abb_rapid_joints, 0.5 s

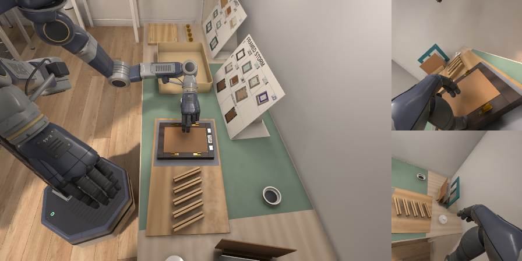R joints -63 83 53 105 -69 -97 -31, 485 -91 355, 0 0 -100, 100 0 0, 96, tips 15 -12 123, 21 106 124, 4 106 125, -13 107 122, -28 104 102. L joints 61 35 -35 66 75 -92 -86, 484 336 55, 16 -27 -95, -47 83 -31, 47, tips 15 -15 124, 23 -77 125, 7 -78 125, -10 -40 66, -22 -39 59. Torso joints 608. Base. Camera 732 -178 765, -22 57 -79, 89 45 8
T_ROB_R: MoveAbsJ [-62.9,83.1,52.7,104.6,-69.5,-97.2,-31.0], vmax, fine, tool0;
T_ROB_R: g_MoveTo 96.0;
T_ROB_R: Set_thumb [14.9,-12.0,123.1];
T_ROB_R: Set_index [21.1,105.6,124.2];
T_ROB_R: Set_middle [3.9,106.3,125.3];
T_ROB_R: Set_ring [-12.6,106.7,121.6];
T_ROB_R: Set_little [-28.1,104.4,102.2];
T_ROB_L: MoveAbsJ [60.8,34.9,-35.2,65.7,74.6,-92.3,-85.8], vmax, fine, tool0;
T_ROB_L: g_MoveTo 47.1;
T_ROB_L: Set_thumb [15.1,-15.4,124.5];
T_ROB_L: Set_index [23.5,-77.2,125.1];
T_ROB_L: Set_middle [6.7,-77.6,125.4];
T_ROB_L: Set_ring [-9.8,-40.1,66.0];
T_ROB_L: Set_little [-21.7,-38.9,59.4];
Set_torso [607.9];
Set_base [0.0,0.0,0.0];

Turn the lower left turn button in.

T_ROB_L: MoveAbsJ [62.6,33.3,-35.1,70.5,74.0,-94.5,-83.4], vmax, fine, tool0;
T_ROB_L: g_MoveTo 46.9;
T_ROB_L: Set_thumb [15.2,-15.2,124.2];
T_ROB_L: Set_index [23.5,-77.3,125.1];
T_ROB_L: Set_middle [6.0,-78.4,125.2];
T_ROB_L: Set_ring [-9.8,-40.2,66.2];
T_ROB_L: Set_little [-21.5,-38.9,59.5];
Set_base [0.1,0.0,0.0];
